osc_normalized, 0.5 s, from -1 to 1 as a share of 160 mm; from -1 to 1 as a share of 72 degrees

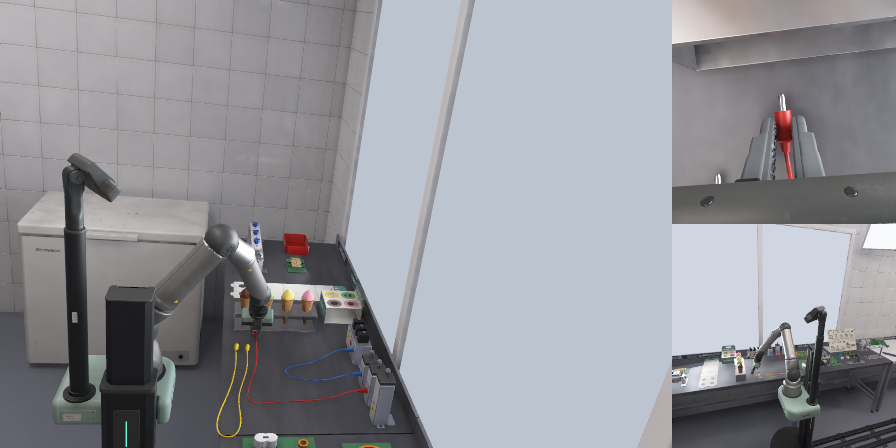R 311 -378 31, 37 -1 -93, -3 -100 0, 12. Base. Camera -1538 -220 1188, 92 -20 -35, -16 -98 13

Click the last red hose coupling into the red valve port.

[-0.115, -0.452, 0.291, -0.001, 0.000, -0.361, 0.99, 0.000, 0.000, 0.000]
